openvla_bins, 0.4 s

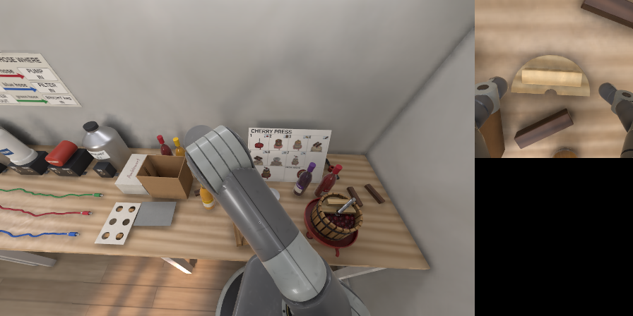R -151 60 941, 4 43 90, 99 10 -10, 112, tips 0 -69 176, 30 124 157, 0 67 178, -30 125 157. Base. Camera 841, 0 -65 -76

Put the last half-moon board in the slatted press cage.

129 136 138 128 129 129 174 128 131 128 128 128 128 128 123 128 128 128 128 128 128 128
